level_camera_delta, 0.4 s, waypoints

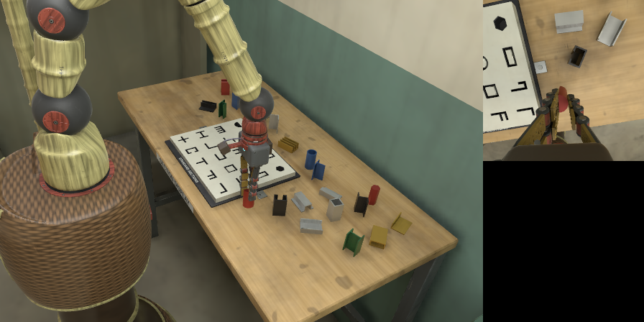R 60 795 896, 0 100 0, 37 0 -93, 16. Base. Camera 876, 3 61 79, 100 -4 0

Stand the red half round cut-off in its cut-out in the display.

R500475500500500500484 B500500500
